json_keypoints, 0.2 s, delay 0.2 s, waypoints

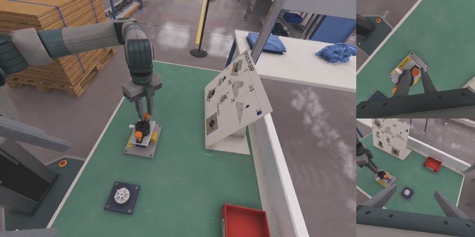R 527 -127 318, 54 25 -80, 42 -91 0, 128. L 556 231 104, 0 0 -100, 60 80 0, 32. Base. Camera 714 -188 590, -4 66 -75, 98 16 8
{"right": {"points": [463.0, -157.5, 415.0, 496.1, -60.0, 318.7, 558.8, -194.1, 318.2]}, "left": {"points": [555.6, 231.5, 223.7, 571.3, 252.0, 103.6, 540.2, 210.1, 103.7]}, "base": [0.0, 0.0, 0.000]}

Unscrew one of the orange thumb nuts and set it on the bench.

{"right": {"points": [463.3, -157.6, 415.5, 495.8, -60.5, 318.6, 559.1, -194.3, 318.8]}, "left": {"points": [555.4, 230.8, 223.8, 567.0, 245.6, 103.8, 544.4, 215.2, 103.8]}, "base": [-0.2, -0.4, 0.000]}
